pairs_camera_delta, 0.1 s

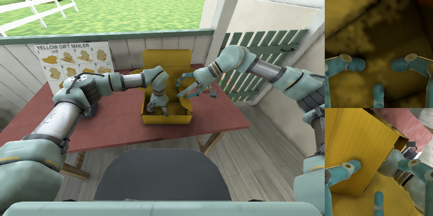R 95 -78 535, -72 46 52, -70 -47 -54, 71, tips 0 -43 146, 38 22 146, -38 22 146. L -13 22 656, 3 65 76, -100 2 2, 47, tips 0 30 132, 28 -16 132, -27 -16 133. Base. Head 0 49. Camera 511, 0 -66 -75

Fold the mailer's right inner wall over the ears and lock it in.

R: position x=+11 y=-2 z=-1 rotation rx=+0.0 ry=-0.1 rz=+0.2 grip=-1 thumb thumb_x=+0 thumb_y=+0 thumb_z=+0 index index_x=-1 index_y=+0 index_z=+0 middle middle_x=+0 middle_y=-1 middle_z=+0 | L: position x=+0 y=+6 z=+5 rotation rx=+0.0 ry=-0.1 rz=+0.0 grip=+8 thumb thumb_x=+0 thumb_y=+2 thumb_z=+2 index index_x=+5 index_y=-7 index_z=+4 middle middle_x=-1 middle_y=+0 middle_z=+0 | base forward=+0 left=+0 turn_left=+0.0 | head pan=+0.0 tilt=-0.1
